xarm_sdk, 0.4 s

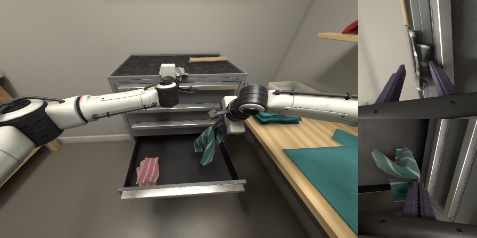R 546 -203 799, 53 0 -85, 85 1 53, 2. L 712 5 978, 99 -2 -14, -14 -1 -99, 55. Base. Head -3 40. Camera 155 -4 1175, 77 -4 -64, -5 -100 0
right.set_servo_cartesian([545.9, -203.1, 799.0, 147.7, 0.3, 90.7])
right.set_gripper_position(16)
left.set_servo_cartesian([712.3, 5.4, 977.5, -97.8, -0.5, -91.3])
left.set_gripper_position(367)
base.move(0.0, 0.0, 0.0)
head.move(-3.0, 39.9)

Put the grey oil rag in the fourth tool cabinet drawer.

right.set_servo_cartesian([545.8, -203.0, 799.1, 147.7, 0.3, 90.7])
right.set_gripper_position(21)
left.set_servo_cartesian([703.7, 6.1, 987.6, -97.8, -0.5, -91.4])
left.set_gripper_position(305)
